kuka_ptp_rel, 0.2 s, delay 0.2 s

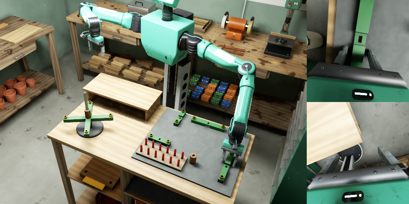R joints 108 62 -91 122 -75 98 -118, 462 -279 317, 0 0 -100, 0 -100 0, 110. L joints 76 86 -104 68 -75 45 -11, 488 798 27, 31 6 -95, 21 -98 1, 56. Torso joints 704. Base. Camera 1618 1147 1319, -61 -49 -62, -64 77 2

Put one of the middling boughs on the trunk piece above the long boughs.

L: PTP_REL {A1 0.02, A2 0.01, A3 0.03, A4 -0.05, A5 0.06, A6 0.14, A7 -0.08}
L: GRIP(0.0)
